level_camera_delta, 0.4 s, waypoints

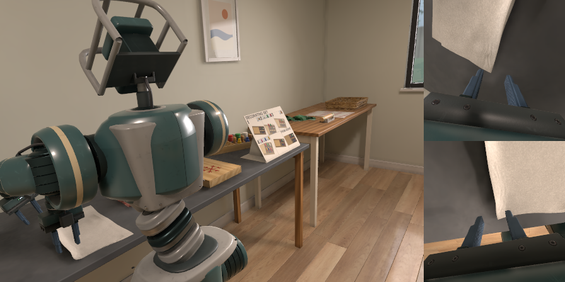R -480 483 741, -1 100 -1, 66 1 75, 44. L -715 482 937, 10 94 33, -55 33 -77, 44. Base. Camera 1336, -2 25 97, 100 8 0

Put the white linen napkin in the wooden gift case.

R512481535500475500500 L510482488489473496500 B500500500
